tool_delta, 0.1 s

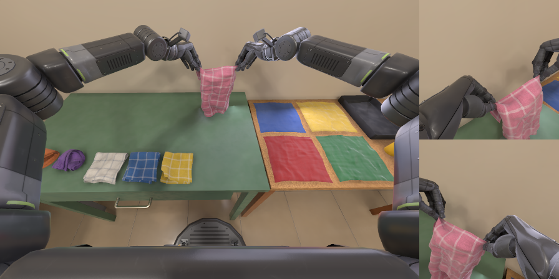R 120 302 604, -46 87 20, -16 -30 94, 0, tips 15 42 125, 21 53 126, 4 49 125, -12 47 122, -28 49 109. L -50 302 605, 46 87 18, -17 29 -94, 0, tips 15 -43 125, 21 -54 127, 4 -49 125, -12 -46 121, -28 -49 109. Base. Head 0 52. Camera 1416, 0 80 60, 100 0 0

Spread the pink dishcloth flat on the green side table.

R497472516500500500500t504532485i499480491m501493496r500500500l500501500 L497529516500500500500t505468484i498522491m502509495r500500500l500500500 B500500500
